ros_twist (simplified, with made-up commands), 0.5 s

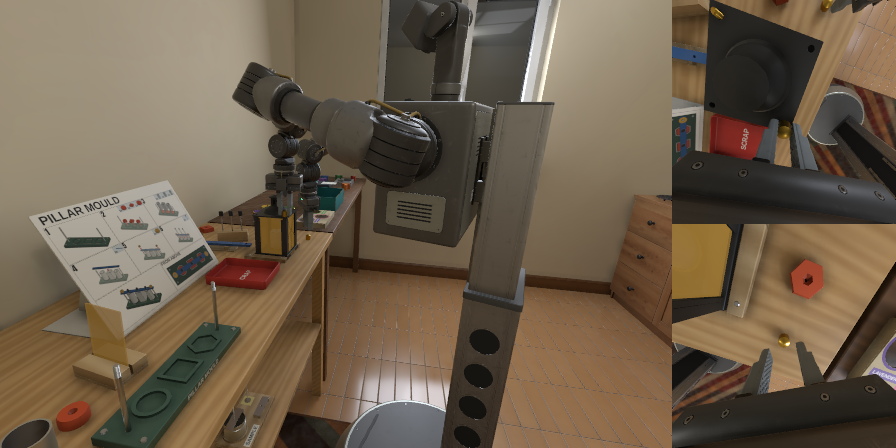R 571 -234 859, 0 0 -100, 80 -60 0, 34. L 526 -31 969, 0 1 -100, -92 -38 0, 18. Base. Camera -134 827 1267, 46 -84 -30, -87 -49 2

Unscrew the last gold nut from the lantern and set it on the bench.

right_twist: {linear: {x: 0.000, y: 0.000, z: 0.000}, angular: {x: 0.00, y: 0.00, z: 0.00}}
right_gripper: {position: 0.034}
left_twist: {linear: {x: 0.000, y: 0.000, z: 0.000}, angular: {x: 0.00, y: -0.01, z: 2.05}}
left_gripper: {position: 0.000}
cmd_vel: {linear: {x: 0.000, y: 0.000}, angular: {z: 0.000}}
